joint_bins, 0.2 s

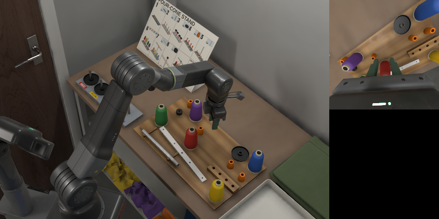R joints 35 43 70 0 67 27, 492 -380 139, 0 0 -100, -88 -47 -1, 33. Torso joints 418. Base. Camera -595 -490 1469, 63 18 -76, 28 -96 1

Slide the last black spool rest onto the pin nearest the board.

143 141 109 129 135 140 76 128 128 128 128
